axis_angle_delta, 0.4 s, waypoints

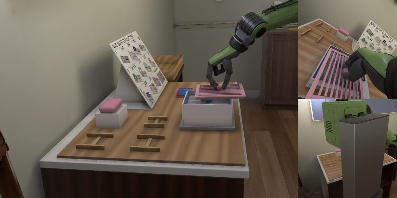R 294 -343 918, -1 1 -100, 87 -50 -2, 11, tips 15 33 124, 24 61 125, 6 57 125, -10 43 56. Base. Camera 640 768 1238, -9 -95 -30, -99 11 -6

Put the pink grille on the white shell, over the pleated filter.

position: 2.2 -0.1 -0.3; rotation: -0.74 -0.28 -0.61 1.3; gripper: 0.0; thumb: 0.0 1.1 -0.3; index: -0.1 -0.6 -0.2; middle: 0.0 -0.6 -0.3; ring: 0.0 0.0 0.0
base: 0.0 0.0 0.0
